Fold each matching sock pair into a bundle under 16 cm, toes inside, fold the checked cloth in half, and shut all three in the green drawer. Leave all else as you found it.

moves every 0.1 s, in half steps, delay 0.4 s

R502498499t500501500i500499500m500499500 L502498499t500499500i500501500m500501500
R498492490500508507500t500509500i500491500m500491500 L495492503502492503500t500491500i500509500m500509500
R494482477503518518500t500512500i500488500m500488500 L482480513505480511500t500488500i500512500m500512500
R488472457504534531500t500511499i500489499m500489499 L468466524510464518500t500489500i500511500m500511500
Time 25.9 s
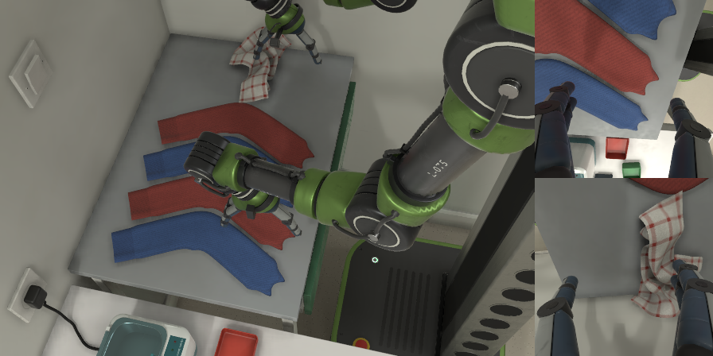C559 R492765496500600500403500523126t500425646i512574647m488574647e545678460 L477767384500600500597500477126t500575645i512426647m488426647e530682347

R483460444506546544500t500510499i500490499m500490499 L457454532513450525500t500489500i500511500m500511500
R481454433506554551500t500511500i500489500m500489500 L448446541515442529500t500489500i500511500m500511500
R480452429505556557500t500512500i500488500m500488500 L445444543516438530500t500489500i500511500m500511500
R482454425504558555500t500512500i500488500m500488500 L441448545516436530500t500489500i500511500m500511500
R486458420504560555500t500512500i500488500m500488500 L440452547515436529500t500489500i500511500m500511500
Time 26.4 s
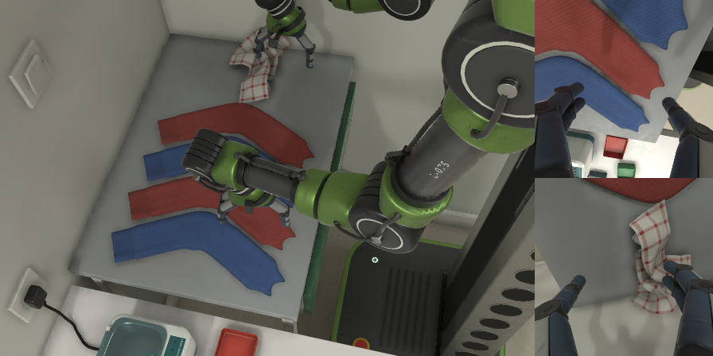C559 R489760489482598505411481542099t500441645i512557646m488557646e555682454 L470761389489599504599511499099t500559646i512442647m488442647e532682346

R492462408505564543500t500512500i500488500m500488500 L438458548512434521500t500489500i500511500m500511500
R501466392504570527500t500512500i500488500m500488500 L438464548508432512500t500489500i500511500m500511500
R510470381497576514500t500512500i500488500m500488500 L436470549506430501500t500489500i500512500m500512500
R517476374491578508500t500512500i500488500m500488500 L438476550507430495500t500488500i500512500m500512500
R522480373485576506500t500504500i500497500m500497500 L435478550507428493500t500498500i500501500m500501500
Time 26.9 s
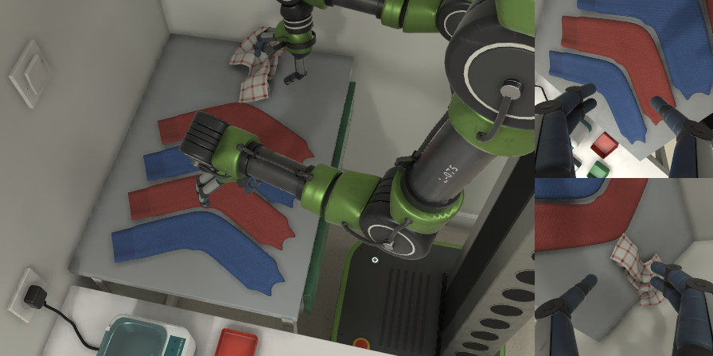C559 R485751475455586522446453570066t500458646i512541647m488541647e580684441 L458752398469595503587527541069t500544646i512457647m488457647e534683345

R526482373478574503500t500512497i500491498m500491498 L436480549509428492500t500491498i500507499m500507499
R526482373471574503500t500503499i500498499m500498499 L436478549510430490500t500495500i500505500m500505500
R527482374467572501500t500511497i500491498m500491498 L438480548514432488500t500492498i500506499m500506499
R526482375460570498500t500498501i500502501m500502501 L437480546514432485500t500484495i500513497m500513497
R525482378456568496500t500505500i500496500m500496500 L436480544516432484500t500497499i500503499m500503499
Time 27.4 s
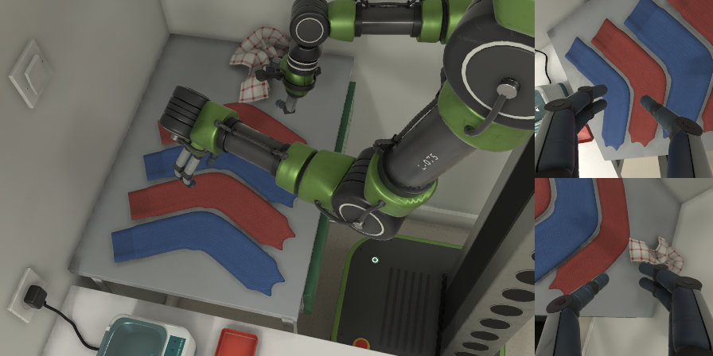C559 R489746447470586540500458591034t500475644i512526646m488526646e592683444 L443746409474596490550522584041t500529645i512471647m488471647e522679353

R523482379451566493500t500495502i500502501m500502501 L436480544517432483500t500504502i500499501m500499501
R523482382449562489500i500501501m500501501 L436480544520432484500
R520484396452554487500 L442482540519440485500i500497501m500497501
R518486414458542488500 L452484533518450487500
R513492442469528490500 L469488522513466491500t500501500
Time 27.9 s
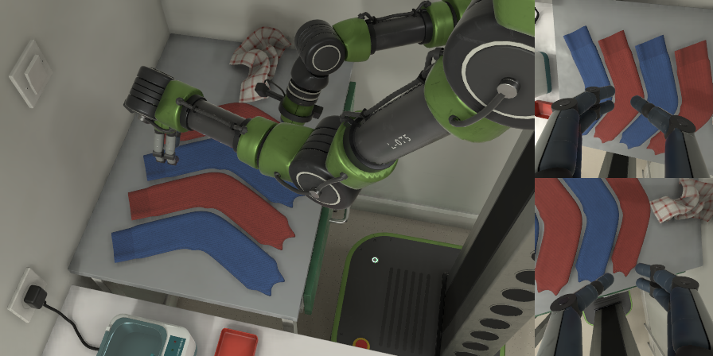C559 R494742423488596526542481589028t500478644i512523646m488523646e591683449 L431743418489599491509510599026t500521644i512478646m488478646e508672361

L485492510
R504498488493506497500
R502498496
hold
hold
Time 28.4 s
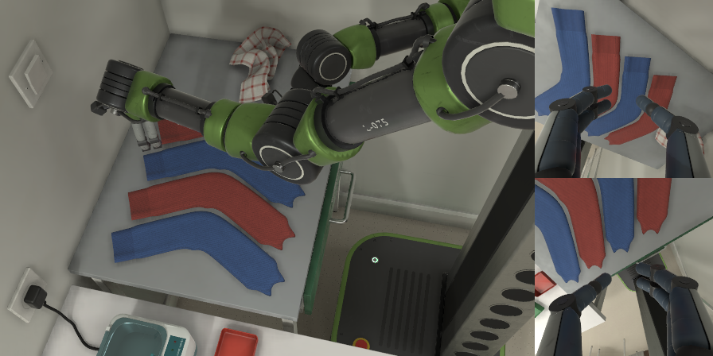C559 R498740406500600500566500575034t500474645i512525647m488525647e590683450 L421740425501600500475500597034t500526645i512475647m488475647e498664366

hold
hold
L503498498
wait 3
B501500500
B509498497
L502498499 B519496494
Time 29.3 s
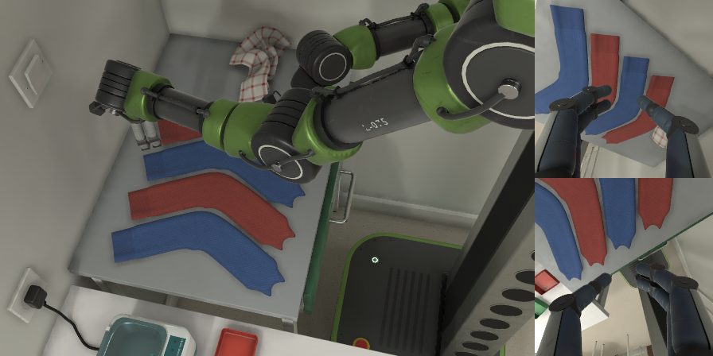C559 R498740405500600500566500575034t500474645i512525647m488525647e590683450 L421740425500600500475500597034t500526645i512475647m488475647e499665365

B526495492
B522496493
B512497496
hold
hold
hold
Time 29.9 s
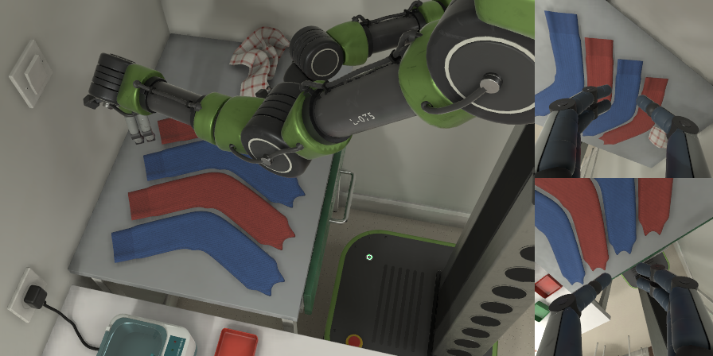C559 R490740411500600500568500573034t500474645i512525647m488525647e583683453 L414740432500600500477500597034t500526645i512475647m488475647e490664371

hold
hold
hold
hold
hold
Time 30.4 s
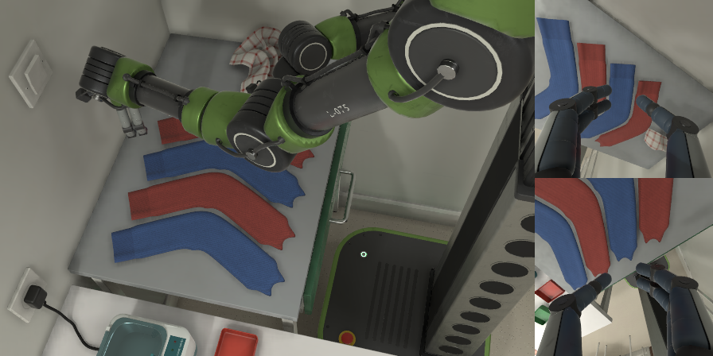C559 R491739411500600500568500573034t500474645i512525647m488525647e583683454 L415739432500600500477500597034t500526645i512475647m488475647e490665371

hold
hold
hold
hold
R498504501 L499504498
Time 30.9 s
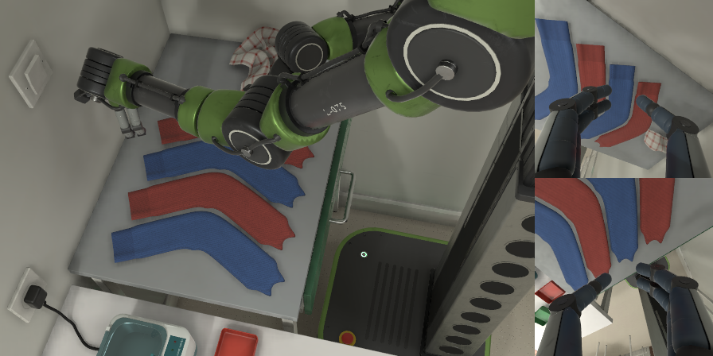C559 R489740412500600500568500573034t500474645i512525647m488525647e583683454 L413740433500600500477500597034t500526645i512475647m488475647e490665371

R500514500e499514498 L500514500e498512501
R502528499e499530498 L502528499e498530501
R503546498e499546498 L504544499e498544501
R503558498e499552498 L503558498e495548504
R502562499e499554498 L502560499e495548504
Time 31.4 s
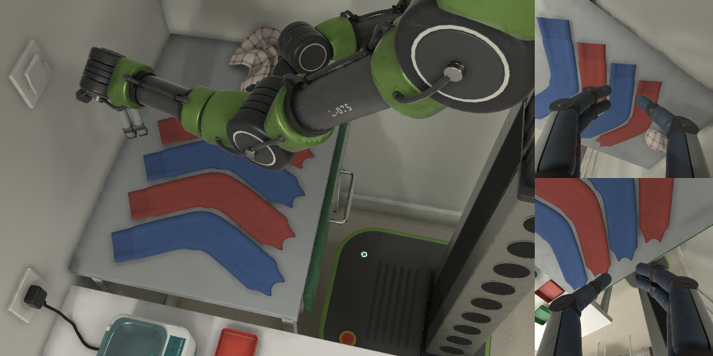C559 R489741412500600500568500573034t500474645i512525647m488525647e583683454 L413741433500600500477500597034t500526645i512475647m488475647e489665371

R502560499e499554498 L502558499e495548504
R502554499e499552498 L502554499e497550502
R502550499e499552498 L502550499e498550501
R502550499e499552498 L502550499e498550501
R502550499e499552498 L502548499e498550501
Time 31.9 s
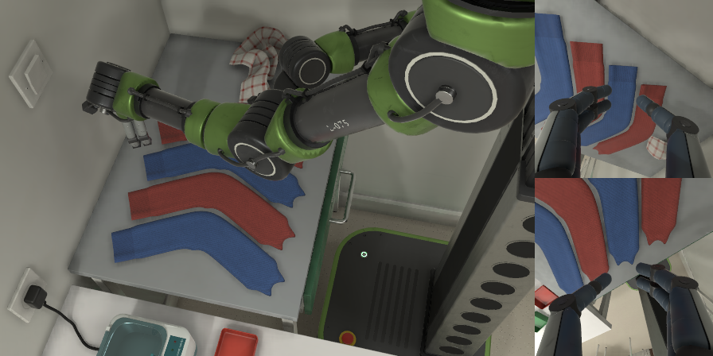C559 R489752411500600500568500573034t500474645i512525647m488525647e582694454 L413752433500600500477500597034t500526645i512475647m488475647e489675372

R502548499e499552498 L503548498e498550501
R502546499e499552498 L502546499e498550501
R502538499e499552498 L502538499e502554499
R502526499e499540498 L502526499e502540499
hold
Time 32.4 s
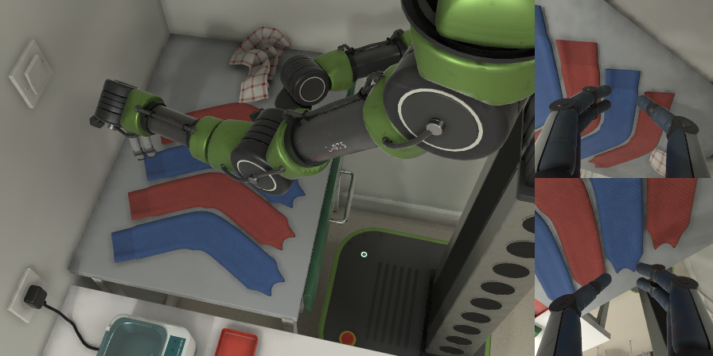C559 R489764411500600500568500573034t500474645i512525647m488525647e582705454 L413764433500600500477500597034t500526645i512475647m488475647e489686372

hold
hold
R503502500
R502514499 L503510500
R503526498502500499500 L504524499497500500500
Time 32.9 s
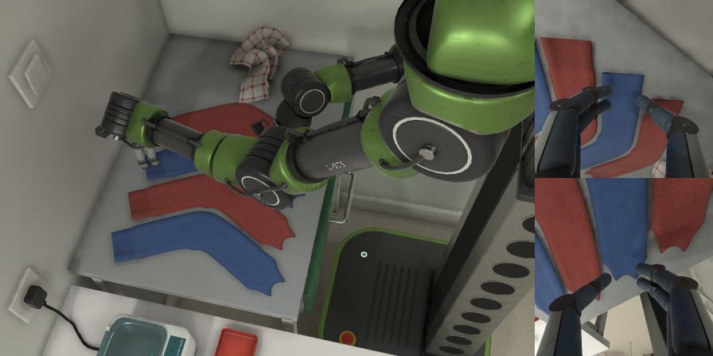C559 R489769411500600500568500573034t500474645i512525647m488525647e583712454 L413769433500600500477500597034t500526645i512475647m488475647e490694371

R505542496 L506540501
R506552498503500498500 L506550501497500500500
R506550498 L506548501497500500500
R505542496 L504538499
R503524498 L504524499
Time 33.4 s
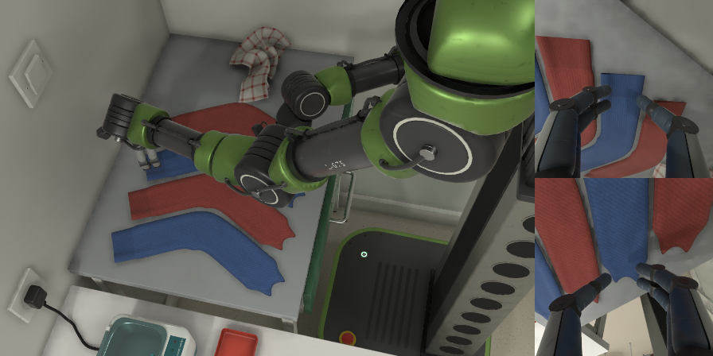C559 R490773411501600501568499573034t500474645i512525647m488525647e582712454 L414773433500600499477501597034t500526645i512475647m488475647e488693372

L503510498
hold
hold
hold
R503508500t500504501i500495500m500495500 Lt500496500i500505500m500505500
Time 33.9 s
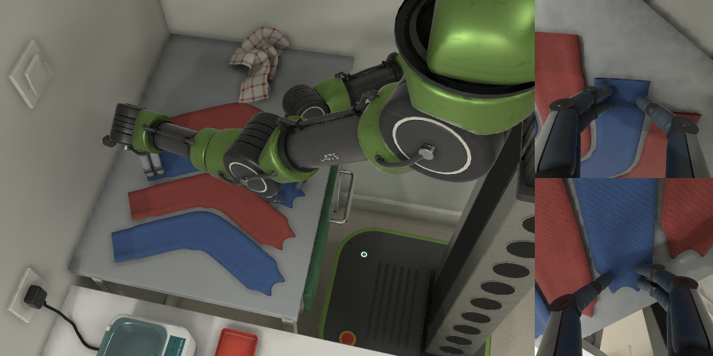C559 R490780411501600502568498573033t500475645i512525647m488525647e581712454 L414780433500600498477502597033t500525645i512475647m488475647e485689375

L505506496
Rt500504500i500495500m500495500 Li500505500m500505500
Rt500500501i500495500m500495500 Lt500496500i500505500m500505500
Rt500499500i500495500m500495500 Li500505500m500505500
Ri500495500m500495500 L503506498t500497501
Ri500495500m500495500 Lt500497501i500504500m500504500
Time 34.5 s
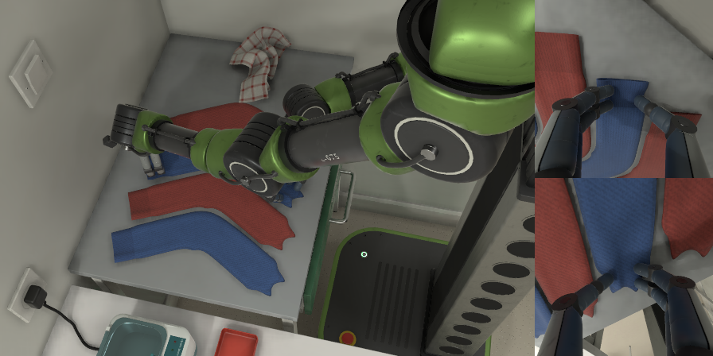C559 R490780411500600501568499573025t500478645i512520647m488520647e581712454 L414780433500600498477502597025t500522645i512480646m488480646e485689375

Ri500495500m500495500 Lt500497500i500504500m500504500
Ri500495500m500495500 Lt500496500i500504500m500504500
Ri500495500m500496500 Lt500496500i500504500m500504500
Ri500496500m500496500 Li500504500m500504500
Ri500496500m500496500 L505504496t500497501i500504501m500504501
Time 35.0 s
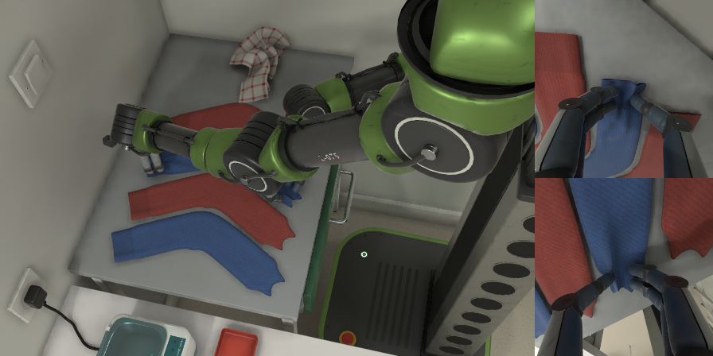C559 R490780411501600501568499573018t500477645i512513646m488512646e581712454 L414780433500600498477502597014t500517645i512486646m488486646e485689375

Ri500496500m500496500 L505506496t500497501i500504501m500504501
R504508499i500496500m500496500 Lt500496500i500505500m500505500
Ri500496500m500496500 Lt500495500i500506500m500506500
R504506499i500496501m500496501 L505506496t500495500i500506500m500506500
Ri500496501m500496501 Lt500498500i500505500m500505500
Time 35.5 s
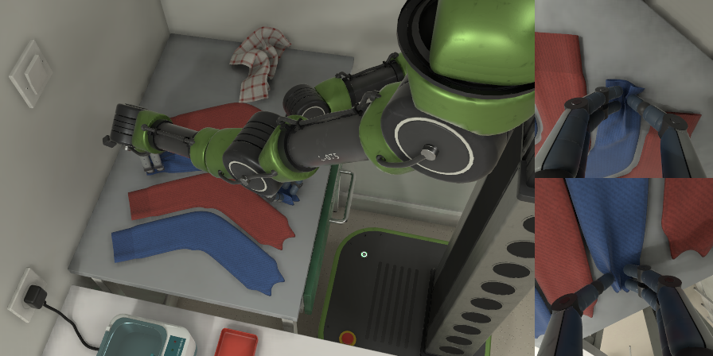C559 R490780411501600501568499573012t500478645i512507646m488507646e581712454 L414780433500600498477502597004t500512645i512491647m488491647e485689375

R504504499t500502500i500499499m500499499 L505504496t500498499i500502499m500502499
R502484496499498498500t500509498i500495497m500495497 L503484490502496499500t500491496i500507497m500507497
R500456490494494499500t500515495i500491495m500491495 L502456482504494499500t500485493i500511494m500511494
R496420481488490501500t500514495i500490495m500490495 L499422471507490500500t500482491i500513493m500514493
R495396469486488501500t500511496 L496398461510488500500
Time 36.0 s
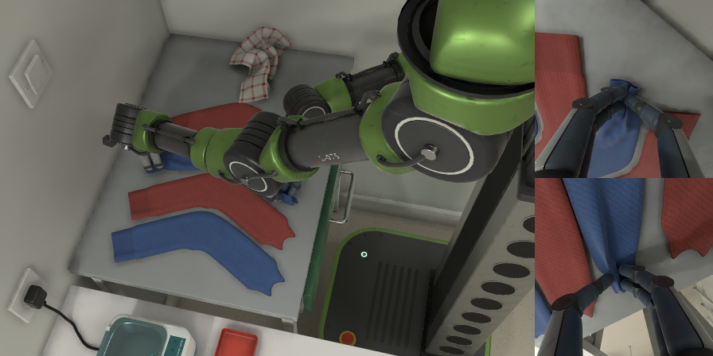C559 R490780411501600501568498573006t500478645i512501646m488501646e581712454 L414779433500600498477502597000t500511646i512496647m488495647e485689375

R492394451484488502500 L492394441508488501500t500488494i500510495m500510495
R485406432486490501500 L487404423507490503500
R478430412488494501500m500491496 L478428405502496503500
R472452397490496500500i500492497 L473450394500500503500i500509495
R470480386491498501500 L472480387498504504500
